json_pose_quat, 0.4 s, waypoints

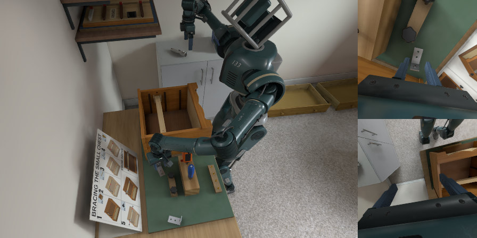R 275 -274 1217, -1 0 -100, 0 100 0, 110. L 528 285 868, 0 0 -100, 96 26 0, 41. Base. Camera 533 853 1850, -12 -66 -75, -98 18 0
{"right": {"position": [0.275, -0.274, 1.217], "rotation": [0.004, 0.000, -1.000, -0.001], "gripper": 0.110}, "left": {"position": [0.528, 0.285, 0.868], "rotation": [0.001, 0.607, 0.795, -0.001], "gripper": 0.041}, "base": [0.000, 0.000, 0.000]}

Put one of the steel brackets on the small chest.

{"left": {"position": [0.527, 0.286, 0.808], "rotation": [0.001, 0.607, 0.794, -0.001]}}
